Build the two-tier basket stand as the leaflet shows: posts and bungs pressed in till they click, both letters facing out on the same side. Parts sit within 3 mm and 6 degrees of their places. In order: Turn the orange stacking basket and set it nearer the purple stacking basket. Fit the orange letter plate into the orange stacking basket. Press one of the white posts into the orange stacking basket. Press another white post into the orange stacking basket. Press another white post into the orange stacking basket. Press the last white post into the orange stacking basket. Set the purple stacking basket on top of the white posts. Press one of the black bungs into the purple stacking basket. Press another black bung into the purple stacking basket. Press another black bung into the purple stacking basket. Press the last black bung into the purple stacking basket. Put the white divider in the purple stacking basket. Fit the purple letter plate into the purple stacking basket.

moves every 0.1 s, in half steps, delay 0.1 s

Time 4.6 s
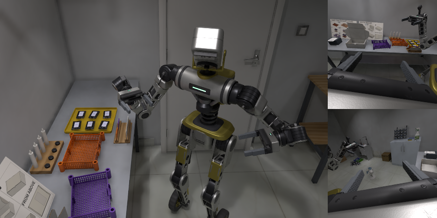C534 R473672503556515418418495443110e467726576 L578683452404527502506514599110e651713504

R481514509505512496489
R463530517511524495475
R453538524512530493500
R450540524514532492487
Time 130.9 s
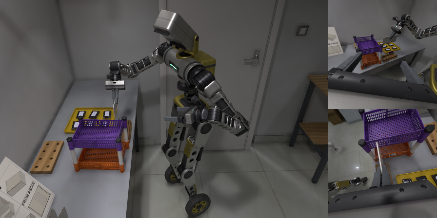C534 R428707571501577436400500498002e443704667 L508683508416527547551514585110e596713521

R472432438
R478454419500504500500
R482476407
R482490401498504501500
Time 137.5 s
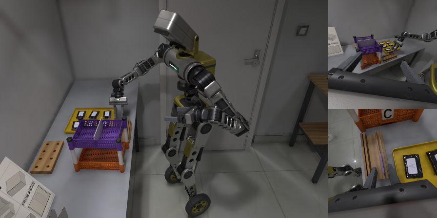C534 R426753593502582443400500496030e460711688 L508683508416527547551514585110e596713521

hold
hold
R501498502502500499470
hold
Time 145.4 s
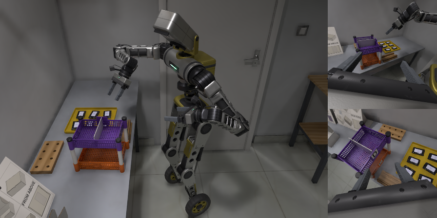C534 R427696565452576457434500575069e428665656 L508683508416527547551514585110e596713521

hold
hold
hold
hold
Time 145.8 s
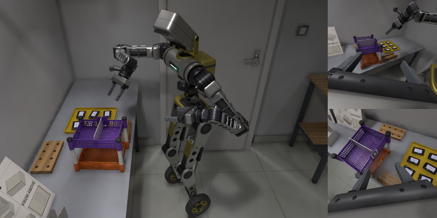C534 R427696565452577457433500575069e428665655 L508683508416527547551514585110e596713521

hold
hold
hold
hold
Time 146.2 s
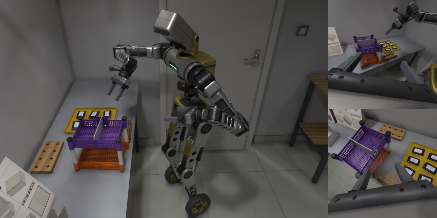C534 R427696565452577457434500575069e428665655 L508683508416527547551514585110e596713521

hold
hold
hold
hold
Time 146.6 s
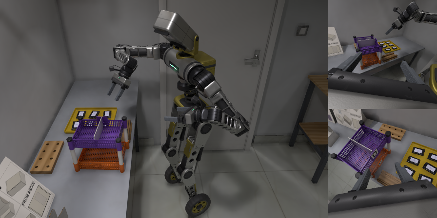C534 R427696565452577457434500575069e428665655 L508683508416527547551514585110e596713521

done
